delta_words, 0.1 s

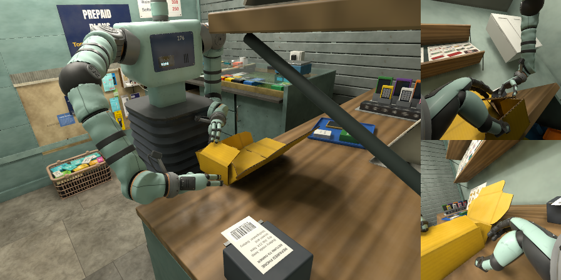R -29 404 597, 38 49 78, 92 -13 -37, 46, tips 13 10 104, 18 68 105, 4 69 105. L -18 374 765, -22 66 -72, -23 69 69, 62, tips 13 -2 104, 17 -77 105, 3 -76 105. Base. Camera 1311, -3 43 90, 100 6 0

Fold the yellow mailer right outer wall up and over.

R right 21 down 13 near 12 tipaway 5 tipleft 2 open 1t500500500i500500500m500500500 L right 0 tipaway 0 close 1t500500500m500503500 B500500500
